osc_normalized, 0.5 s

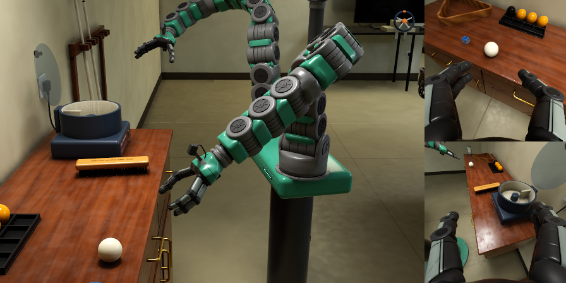R 500 -315 307, 46 78 -43, 88 -45 12, 126, tips 0 -75 146, 12 74 147, -12 74 147. L 551 612 132, 81 14 -57, 20 -98 5, 80, tips 0 49 146, 12 -48 147, -12 -48 147. Camera 671 1742 693, -18 -92 -34, -98 19 0

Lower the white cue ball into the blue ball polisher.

[0.000, 0.000, 0.000, 0.000, 0.000, 0.000, -1.00, 0.000, 0.000, 0.000, 0.000, 0.000, 0.000, 0.000, 0.000, 0.000, 0.450, 0.135, -0.288, 0.038, 0.033, -0.004, -0.29, 0.000, 0.000, 0.000, 0.000, 0.000, 0.000, 0.000, 0.000, 0.000]
